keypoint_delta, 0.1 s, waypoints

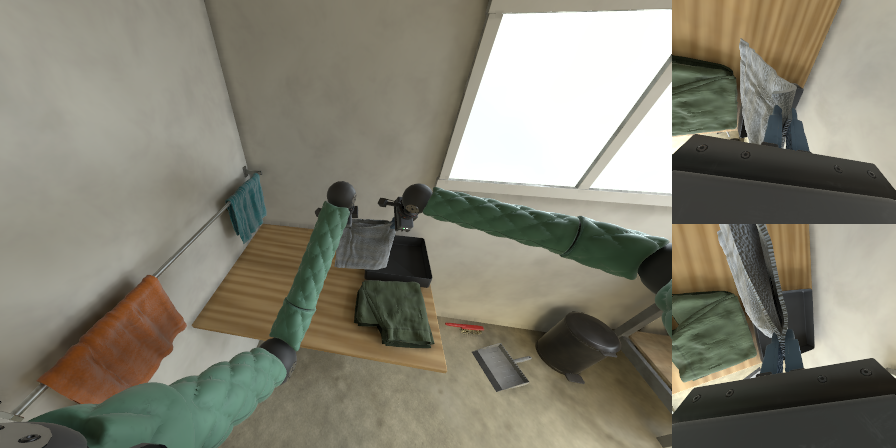R 217 526 672, -11 86 50, 5 -50 87, 5. L 42 525 685, 13 86 49, 5 -50 86, 7. Base. Head 9 37. Camera 1705, 0 61 79, 100 0 0

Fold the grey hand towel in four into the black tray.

R499499499501497504501502495 L499499499501502496501497504 B526486489 E502500
